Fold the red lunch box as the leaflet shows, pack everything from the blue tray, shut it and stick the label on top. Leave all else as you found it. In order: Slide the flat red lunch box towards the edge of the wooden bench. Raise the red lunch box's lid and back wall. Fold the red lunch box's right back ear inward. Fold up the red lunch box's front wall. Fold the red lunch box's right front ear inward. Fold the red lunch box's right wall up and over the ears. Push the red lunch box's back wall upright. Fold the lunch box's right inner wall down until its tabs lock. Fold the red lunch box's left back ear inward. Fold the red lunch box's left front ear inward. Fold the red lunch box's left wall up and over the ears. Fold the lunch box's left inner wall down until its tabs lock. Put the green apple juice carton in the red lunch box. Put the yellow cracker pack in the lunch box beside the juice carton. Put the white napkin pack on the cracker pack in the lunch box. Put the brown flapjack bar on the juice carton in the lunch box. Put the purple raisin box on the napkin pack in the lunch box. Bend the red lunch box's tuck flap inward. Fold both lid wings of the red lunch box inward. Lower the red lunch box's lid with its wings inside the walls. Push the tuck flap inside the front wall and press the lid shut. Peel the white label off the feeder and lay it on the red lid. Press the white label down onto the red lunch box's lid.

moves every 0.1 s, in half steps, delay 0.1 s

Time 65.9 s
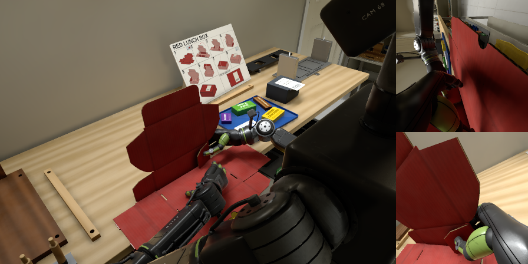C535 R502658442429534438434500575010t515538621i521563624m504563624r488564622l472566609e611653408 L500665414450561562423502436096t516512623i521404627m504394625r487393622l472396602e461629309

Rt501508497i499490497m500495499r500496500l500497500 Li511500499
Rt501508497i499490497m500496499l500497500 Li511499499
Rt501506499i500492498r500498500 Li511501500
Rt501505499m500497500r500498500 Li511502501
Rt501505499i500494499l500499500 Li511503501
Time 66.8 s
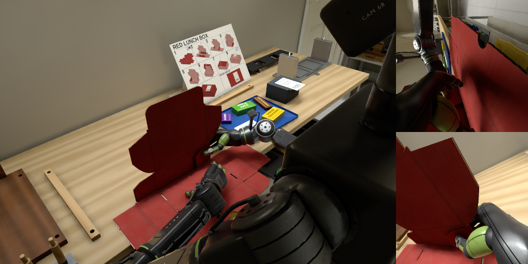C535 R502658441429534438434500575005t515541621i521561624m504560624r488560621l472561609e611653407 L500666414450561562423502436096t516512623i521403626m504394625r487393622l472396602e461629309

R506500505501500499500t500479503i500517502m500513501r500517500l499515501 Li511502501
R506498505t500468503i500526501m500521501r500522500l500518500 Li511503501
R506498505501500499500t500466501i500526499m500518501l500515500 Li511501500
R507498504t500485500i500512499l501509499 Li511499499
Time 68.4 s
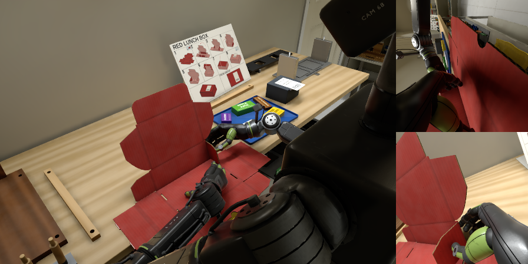C535 R510658450431540440434500575032t515525624i521573625m504571625r487569622l472571609e615651412 L500666414450561562423502436096t516512623i521401626m504394625r487393622l472396602e461629309

R558486526t500486500i500512500m500515500l501514500
R522494509t500488500r500512500
Ri500504500r500507499l500505499
hold
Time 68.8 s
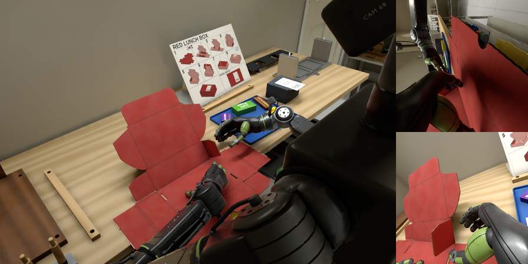C535 R521656455431540440434500575059t515510624i521584625m504584625r487581622l473584609e623648414 L500665414450561562423502436096t516512623i521403626m504394625r487393622l472396602e461629309

Rr500503500
Rl500501500
hold
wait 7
R508494485510498504500t500511500i500489500m500489500r500489500l500488500 L504508490
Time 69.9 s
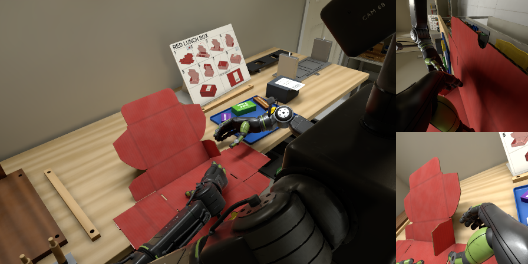C535 R520656455431540440434500575061t515509624i521584625m504585625r487585622l473587609e622648414 L500666414450561562423502436096t516512623i521403626m504394625r487393622l472396602e461629309

R516488471520498508500t500512500i500488500m500488500r500488500l500487500 L505498488490498505500
R519484461523498507500t500511500i500488500m500488500r500488500l500488500 L508492488487494502500
R519484461523498507500t500503500i500495500 L508488488486488498500i508503500
R519486461522496509500t500503500i500496500m500496500r500496500 L505488491481482494500i506504500e500494535
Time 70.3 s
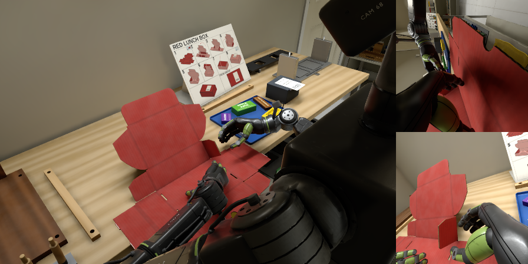C535 R524654449430545445434487574036t515521625i521572625m504572625r487573622l473573609e628650407 L501664412448564557426500433096t516512623i527403626m504394625r487393622l472396602e461629311

R518486462522496509500t500503500 L501488496477476490500i503504501e502494545
R517486461522496509500i500498500 L501490496477472487500i500503501e506500546
R517486461522496509500t501510498i500494499m500497499 L500488497477472487500i498503501e511502545
R517484461522496509500t500501500i501500500m500500499 L500488497478472485500i496499500e512500543
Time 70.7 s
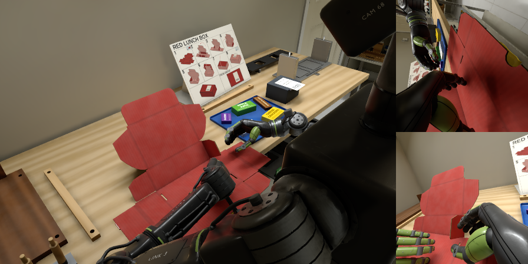C535 R527651443428548450433473569031t515523625i521569625m504569625r487570622l473572609e632650401 L501662411446574539437495422096t516512623i531406627m504394625r487393622l472396602e462628318

R517484461522496509500i500502500m500501500 L500486497480472487500i495492498
R518488462522496509500 L500488497478472485500i495489497
R518488462522498509500i500501500 L500488497478472485500i494491497
R515492460522498509500 L500488497480472487500i496495499
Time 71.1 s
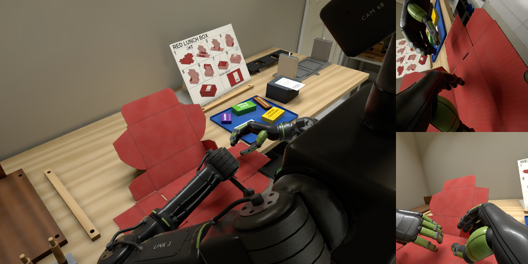C535 R531648434426552457434455561030t515525624i521569625m504569625r487570622l473572609e637651391 L501660409450586512456486411096t516512623i525398625m504394625r487393622l472396602e465628329

R514494458522496509500 L497490497480470487500i497498500
R512498460522496509500 L497490497478470485500
R511502461522496509500 L497490497478472485500
R509506460522496509500 L497490497478472485500
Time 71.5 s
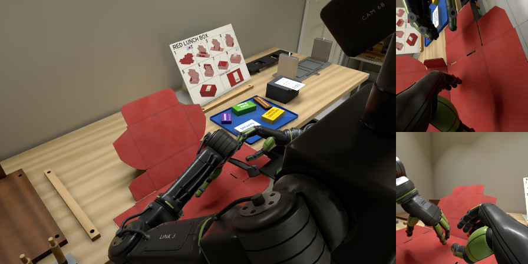C535 R534648427423553464436443552030t515524624i521569625m504570625r487570622l473572609e639650384 L501659408458590490472476407096t516512623i521394624m504394625r487393622l472396602e468628335

R508510459522496509500 L496490496480472487500
R505514456522498509500 L498490496480472487500
R504518457522498509500 L498492496480472487500e504484525
R502520456523496507500 L496492496478472485500e488468525
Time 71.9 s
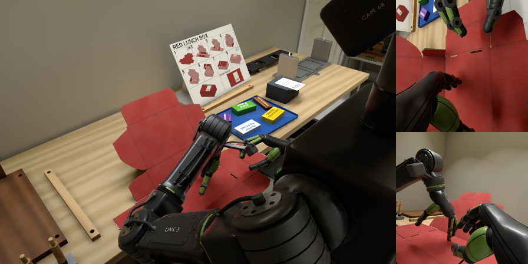C535 R536650419421553471439431540030t515524624i521569625m504570625r487570622l473572609e640650373 L501657407472590468489463408096t516512623i521394624m504394625r487393622l472396602e471627341

R502522456523496507500e505492464 L494492497479472484500e483460522
R501522457522496509500e514488475 L496492496481472485500e482458519
R502524459522496509500e516486479 L496492496480472487500e484458518
R504524457523496507500e513488480 L496492496478472485500e485458516
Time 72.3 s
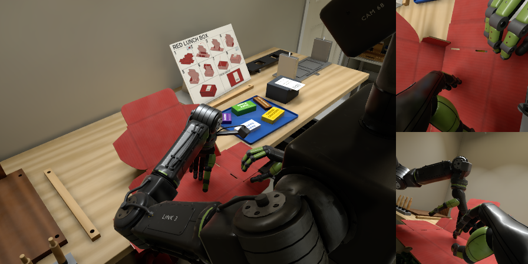C535 R536654410418552478443422526030t515524624i521569625m504570625r487570622l473572609e641648364 L501655406491586450504450414096t516512623i521394624m504394625r487393622l472396602e468620346

R504522457523498507500e513488480 L496494496480474487500e486462512
R501522457522498509500e511488483 L496502496488482492500e489474506
R501524457522496509500e508490485 L498510496496492496500
R501526457523496507500e506492487 L500514497e496494499
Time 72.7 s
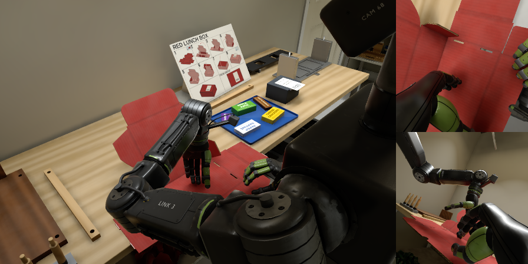C535 R537660401415550485448415512030t515524624i521569625m504570625r487570622l473572609e643646359 L501654405509578438514438423096t516512623i521394624m504394625r487393622l472396602e465612349

R498530458520496508500e505496491 L501516499e496492499
R481536467516498506500e498504509 L499516499
R469540477510498504500e491512522 L498520496
R475526488e492510520
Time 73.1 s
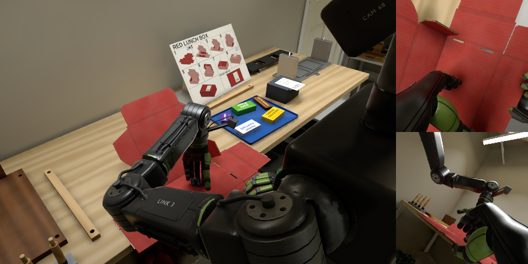C535 R535666392412547490453412498030t515524624i521569625m504570625r487570622l473572609e644645358 L501657405510578439514438423096t516512623i521396625m504397626r487393622l472396602e465611349

Li501496499m500495500
Li501495498m500493499
R500500500 Li501494498m500492499
Li501493498m500491499
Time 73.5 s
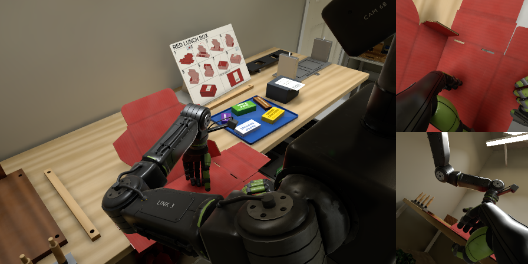C535 R532670391412546490454411496030t515524624i521569625m504570625r487570622l473572609e643646361 L501657405510580440514440421096t516512623i521398625m504398626r488393622l472396602e464611348

Li501492497m500490499
Li501492497m500489498
R496498502 L500516494i501491496
R478498510 Lm500488498
R454498520 Li501490496m500487498
R458484519500502497500
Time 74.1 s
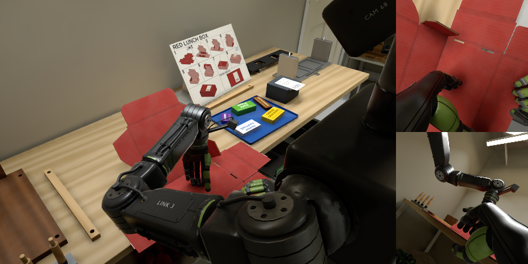C535 R529669392412546490454411496030t515524624i521569625m504570625r487570622l473572609e639649363 L501657405509580440514440422096t516512623i521397625m504397625r488393622l472396602e464611348

R481464509500504497500 Li501490496m500486498
R493454505501506496500 Li501489495
R492452506500508494500 Lm499485498
R486454512500508494500e518496530 Li501488495m499485498
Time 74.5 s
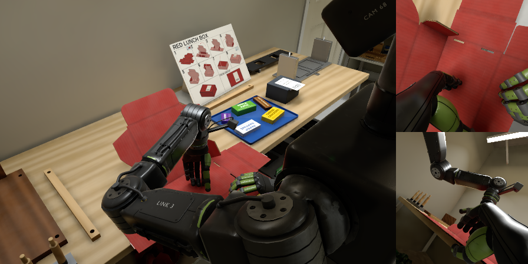C535 R525664394413548493452413496032t515522625i521569625m504570625r487570622l473572609e640649365 L501657405509580440514440422096t516512623i521397625m504397625r488393622l472396602e464611348

R482456516501508493500t500504499e518500546 Lm499484497
R480462522501508493500t500507499e511500556
R477468525500508492500t499510499e507500566 Lm500483497
R476476527500508492500t498512498e505498578 Li502490495
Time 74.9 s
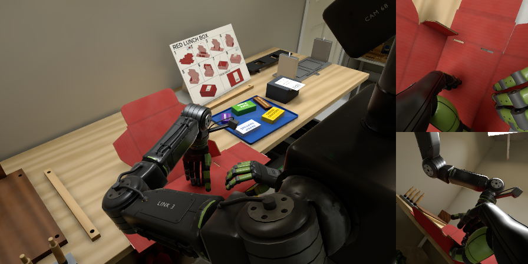C535 R522655397415553498447415499038t517517625i521569625m504570625r487570622l473572609e644648373 L501657405509580440514440422096t516512623i521394624m504395625r488393622l472396602e464611348

R476482527501510493500t497513498e496500567
R473486527501510493500t497514498e478510524 Lm500484497
R470488530501508493500t497514498 Lm500483497
R468496533500510492500t497513498 L498520493494500497500i501492496
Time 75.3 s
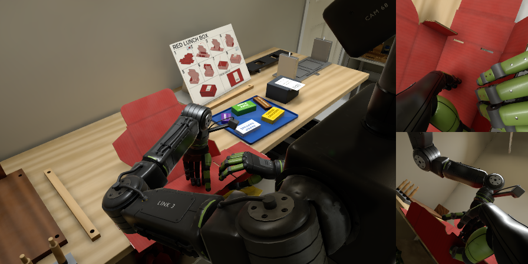C535 R518652402419558503442419503034t517520625i521569625m504570625r487570622l473572609e642649385 L501657405509580440514440422096t516512623i521393624m504395625r488393622l472396602e464611348

R466506534499512489500t496511498 L499520489499500499500
R480508522 L499524483507500501500i500494497m500483497
R499504504500500500500t495507498 L500528479517502502500i500496498
R512502490500496503500t496503499 L502532477524502503500i499502501m500483497
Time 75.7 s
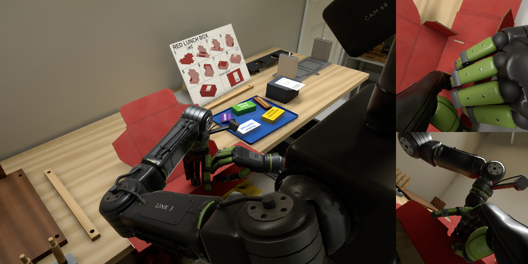C535 R512651408422563508438422507025t516530624i521569625m504570625r487570622l473572609e631654376 L501657404508583446515445418096t516512623i522390622m504394625r488393622l472396602e463612345

R520500481500494506500t496500499 L502532477527500503500i499504502
R543494477500494506500t497498500 L501530482520500502500
R567490474500494503500t497497500e592446535 L499528489510500501500
R554494482t498496501e569456520 L500524494501500499500
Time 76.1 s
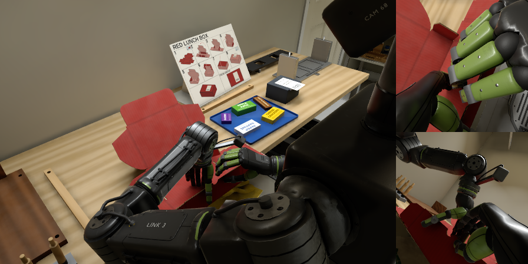C535 R520649403419559505441419504024t513531623i521569625m504570625r487570622l473572609e647646383 L501661401504595468516468407096t516512622i521394624m504393625r488393622l472396602e458616333

R522500493t502495501
Rt503495501 Lt499499500
L496520499t498499500
hold
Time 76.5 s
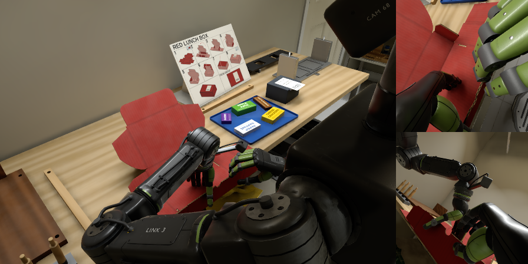C535 R525648401419559504441419504028t514526624i521569625m504570625r487570622l473572609e650644384 L501661401504596471517471406096t516513622i521394624m504392625r488393622l472396602e458617332

Lt498499501m500486497
R499500504 Lt498499500
R497502506 Lt498497500
Lt499495501
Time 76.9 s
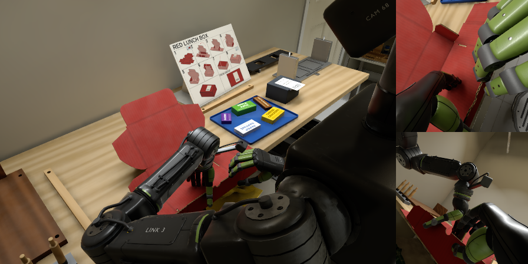C535 R525649401419559504441419504030t515525624i521569625m504570625r487570622l473572609e650644385 L501661401504596471517471406096t515513622i521394624m504392625r488393622l472396602e458617332

Lt499495501
Lt499495502m500486497
Lt499494501
Lt499496501m500487497
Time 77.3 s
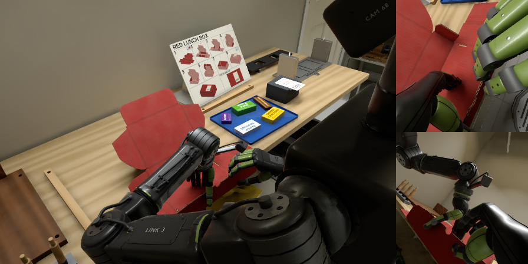C535 R525649401419559504441419504030t515525624i521569625m504570625r487570622l473572609e650644385 L501661401504596471517471406096t515511623i521394624m504392625r488393622l472396602e458617332

Lt499497500
hold
Lm501488498
R497500503 Lt500499501
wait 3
R520496508495494487500t500496500i500504500m500504500r500504500l500504500 Lt499497500m500489499
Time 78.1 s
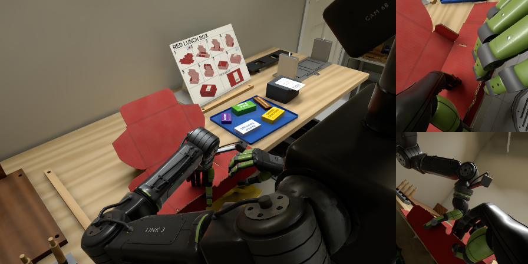C535 R525649401419559504441419504030t515525624i521569625m504570625r487570622l473572609e650644385 L501661401504596471517471406096t515510623i521394624m504393625r488393622l472396602e458617332

R542494514492490473500t500485500i500515500m500515500r500515500l500512500
R549498518484492470500r500513500
R545502519476496473500r500510500e517486499
R538504521471500479500l500504500e516488504 Lt500498501
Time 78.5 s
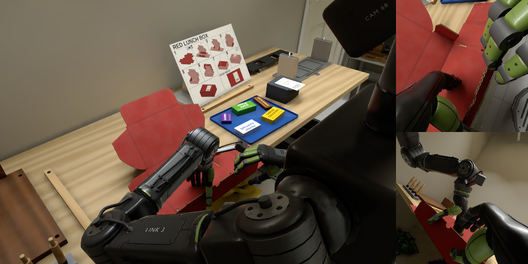C535 R534649404431572494428431507056t515512624i521583625m504583625r487583622l473583609e654641383 L501661401504596471517471406096t515508623i521394624m504393625r488393622l472396602e458617332

R531506520467504483500l500503500
R524508519465508487500 Lt500498501
R521508519466510490500l500501500
R519510518467510492500
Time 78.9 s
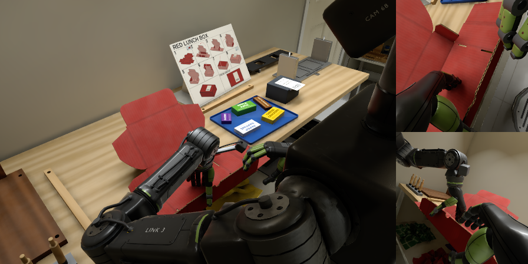C535 R541650406438576480422442523060t515510624i521584625m504584625r487585622l473586609e656639383 L501661401504596471517471406096t516509623i521394624m504393625r488393622l472396602e458617332

R516512518466512493500 Lt500498500m501489499
R515510516466512493500 Lt499499500
R515510516466512493500
R515512516466512493500 Lt499498500
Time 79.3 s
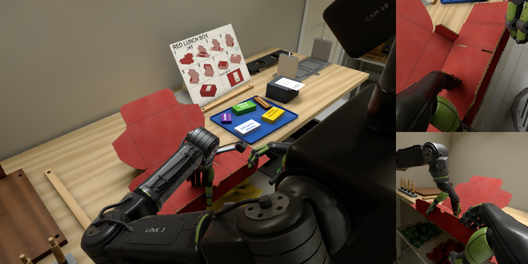C535 R546652409440572464422457546060t515509624i521584625m504585625r487585622l473587609e659637382 L501661401504596471517471406096t516509623i521394624m504393625r488393622l472396602e458617332

R515512516464514495500
R516518518464514492500l496496501e501498487 Lm500490498
R516524518463514490500l495495502
R515526519461514492500l493493503
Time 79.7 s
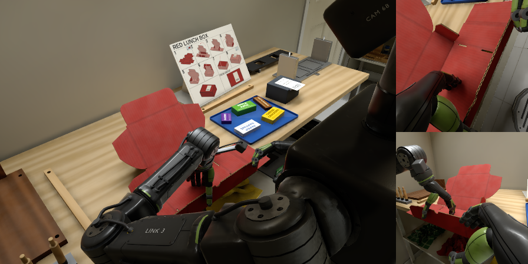C535 R549652411438564455426470560060t515509624i521584625m504585625r489587622l479592607e659637381 L501661401504596472517471406096t516508623i521394624m504392625r488393622l472396602e458617331

R515526516459514492500r499498500l491491503
R515528513458512489500l490491503 Lm501490500
R512530511460510491500r499499500l488491503
R503520508473506494500l491495502 Lt499498501
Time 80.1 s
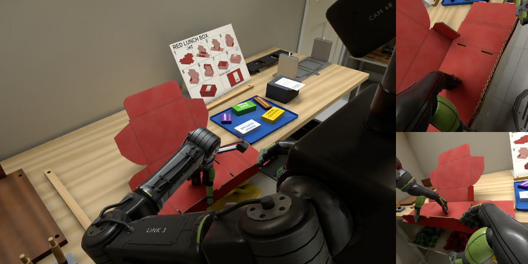C535 R553655415435555447432490573060t515509624i521584625m504585625r490584622l477588608e660636379 L502660401503596472517472405096t516509623i521394624m503393625r488393622l472396602e458617332

Rr499500500l500501500 Lm501493500
Rl503503499
R500500500l503503499 Lm500493500
Lm500494500
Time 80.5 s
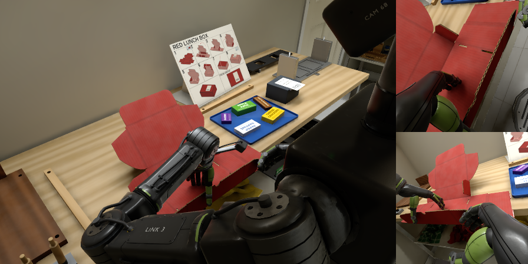C535 R554657415435549443434500575060t515509624i521584625m504585625r488584622l471586610e660635379 L501661402504596472517471406096t515509623i521394624m504391625r488393622l472396602e458617331

Lm500495500
hold
Lm500496500
R496500502
R485502513 Lm500497500
R469506531503502497500 Lt500498500
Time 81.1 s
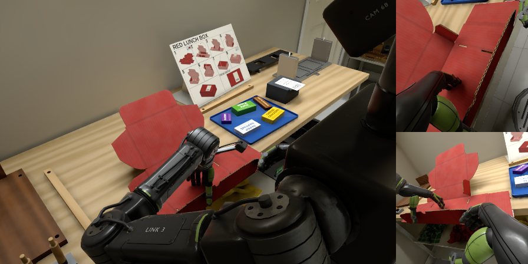C535 R554657415435550443434500575060t515509624i521584625m504585625r488584622l472587609e660635379 L501661402504596472517471406096t515509623i521394624m504391625r488393622l472396602e458617331

R459508539499502499500 Lm500498500
R456504539494500503500 Lt500499500m500499501
R452502532493500507500
R446500521495500509500 Lm500499501
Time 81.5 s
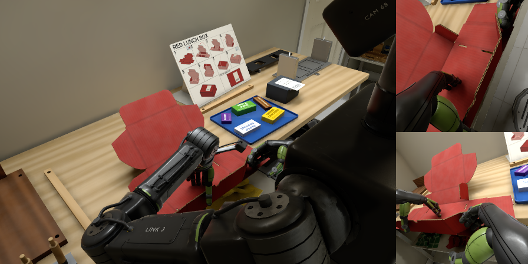C535 R545658423434548442434500575059t515509624i521583625m504584625r488584622l472587609e654640388 L501661402504596472517471406096t515509623i521394624m504392625r488393622l472396602e458617331

R445500504493500507500
R446500491493500507500i500503500 Lm500499501
R451502477493502507500i500504500
R459502465495502506500
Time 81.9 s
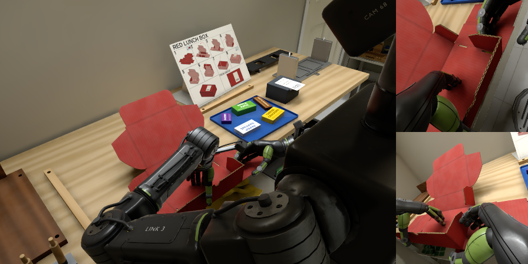C535 R534658423431540440434500575060t515509624i521583625m504584625r488584622l472587609e645646392 L501661402504596472516471406096t515509623i521394624m504392625r488393622l472396602e458617331

R471500455496500504500 Lt500499500m500500502
R482500448e493510461
R494500454 L498518493490500499500m499500502
R501500463
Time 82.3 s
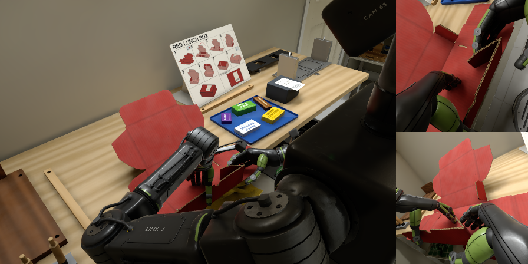C535 R528659413430537439434500575061t515509624i521586625m504584625r488584622l472587609e641649386 L501661402504596472516471406096t516509623i521394624m504393625r488393622l472396602e458617332

R503500476i500499500
R502500486i500498501 Lm499501501
R499500507
R496500529i500498500m500499500
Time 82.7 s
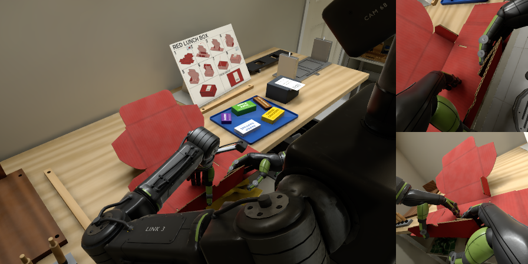C535 R529658409430537439434500575061t515509624i521585626m504585625r488584622l472587609e643649382 L501661402503596472516472406096t516509623i521394624m504392625r488393622l472396602e458617332

R498500547501500499500 Lm500502502
R507500558
R521498557504500496500
R535498548507500493500
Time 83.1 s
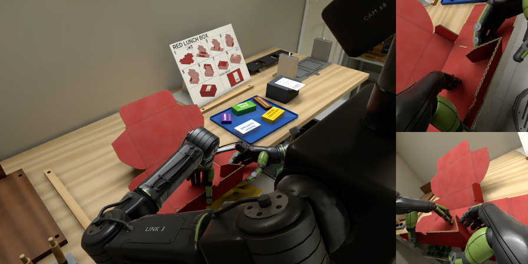C535 R531659420431539439434500575060t515509624i521584625m504584625r488584622l472587609e643648390 L501661402503596472516472406096t516509623i521394624m504393625r488393622l472396602e458617332

R530498530 Lm499502502
R512498511
hold
R497500500
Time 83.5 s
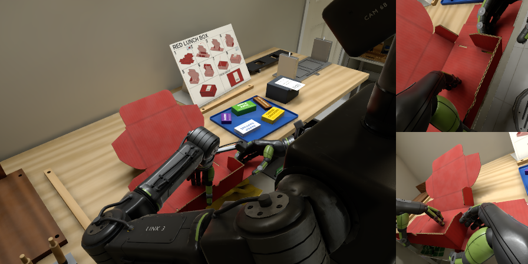C535 R535658424431542440434500575060t515509624i521584625m504584625r488584622l472587609e645646392 L501661402503596472516472406096t516509623i521394624m504393625r488393622l472396602e458617332

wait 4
Lm500503501
hold
hold
Lm499503502
L498518490
R518492513500504500500
R551482536499510501500
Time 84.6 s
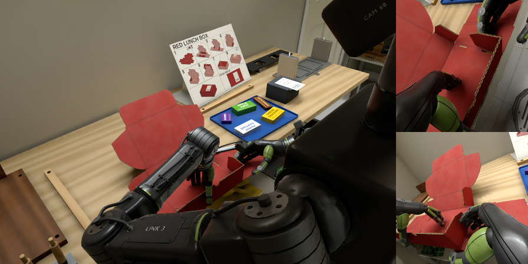C535 R536658425431541440434500575060t515509624i521584625m504584625r488584622l472587609e646645392 L501661402504596472516471406096t516509623i521394624m504393625r488393622l472396602e458617332

R570480545496518507500
R571486541493528510500e528488439
R568494532494534513500e516494420
R565500530494534513500 Lm500504502
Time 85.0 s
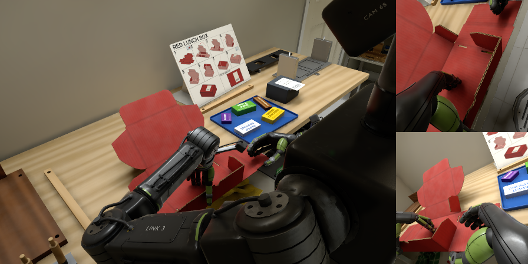C535 R549655433422537449445500584060t515509624i521584625m504584625r488584622l472587609e653642385 L501661402503596472516471406096t516509623i521394624m504393625r488393622l472396602e458617332

R564516531492534512500
R562540533493530510500
R552566532496522507500 Lm500505502
R535588527499510504500 Lt499499501m500505503
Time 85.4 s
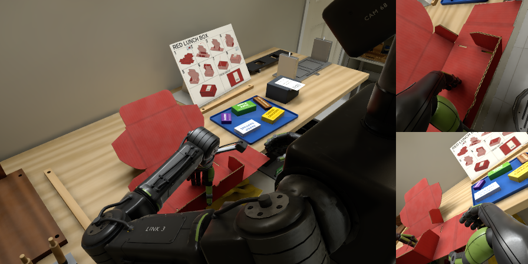C535 R563659441409528469468500595060t515509624i521584625m504584625r488584622l472587609e652642369 L501661402503596472516472406096t516509623i521394624m504393625r488393622l472396602e458617332

R518578516
R505538507
R499508501499500499500
Lm500505502
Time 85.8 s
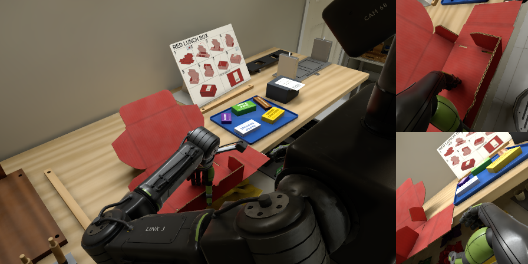C535 R568673444407525473472500596060t515509624i521584625m504584625r488584622l472587609e645647367 L501661402503596472516472406096t515510623i521394624m504393626r488393622l472396602e458617332

hold
Lt500497500
Lt500498500
R496498499 Lt500498500
Lt500498500
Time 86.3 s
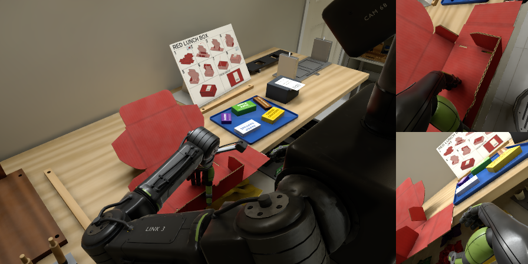C535 R568673444407525473472501596060t515509624i521584625m504584625r488584622l472587609e645646367 L501661402503596472516472405096t515509623i521394624m504393626r488393622l472396602e458617332

Lt500498501m500505501
hold
hold
Lm500506502
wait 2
R478508488
R458514475
